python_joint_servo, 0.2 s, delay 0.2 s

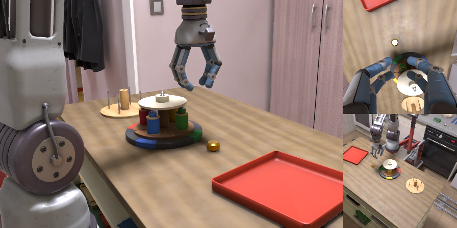R joints -18 3 113 0 64 -157, 706 132 168, 1 0 -100, -100 8 -1, 32, tips 19 -24 147, 18 24 147, -18 24 146, -18 -24 147. Torso joints 323. Base. Camera 251 -664 373, 42 86 -30, 89 -44 -4
arm.servo_j([-0.321, 0.045, 1.972, 0.000, 1.111, -2.738])
arm.gripper.move(0.032)
arm.move_thumb(0.019, -0.024, 0.147)
arm.move_index(0.018, 0.024, 0.147)
arm.move_middle(-0.018, 0.024, 0.146)
arm.move_ring(-0.018, -0.024, 0.147)
torso.move(0.323)
base.move(0.000, 0.000, 0.000)

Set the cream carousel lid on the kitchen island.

arm.servo_j([-0.534, 0.060, 1.930, 0.005, 1.143, -2.418])
